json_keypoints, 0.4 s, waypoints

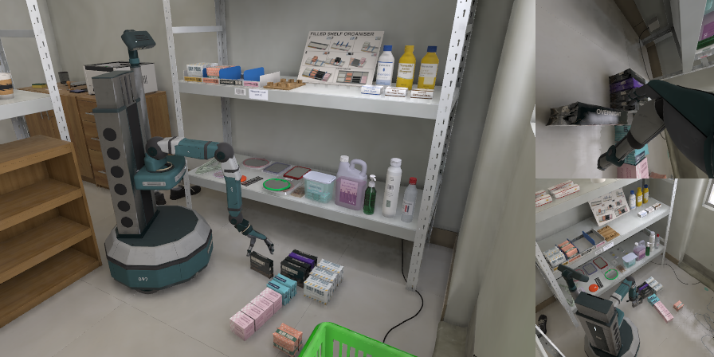R 565 -83 134, 10 -33 -94, 96 26 1, 96, tips 15 -20 119, 21 106 124, 4 106 125. Base. Camera 683 -1653 1253, -4 92 -40, 100 4 -1
{"arm": {"points": [552.8, -43.8, 246.4, 508.6, -98.3, 133.1, 620.5, -67.8, 134.1], "thumb": [14.8, -19.9, 118.7], "index": [20.9, 106.0, 123.8], "middle": [4.3, 105.6, 125.0]}, "base": [0.0, 0.0, 0.000]}

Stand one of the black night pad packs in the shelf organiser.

{"arm": {"points": [513.3, -14.1, 217.7, 521.7, -111.5, 131.5, 604.0, -51.5, 131.9], "thumb": [14.8, -6.2, 124.3], "index": [20.8, 86.9, 125.5], "middle": [4.3, 87.7, 125.2]}}
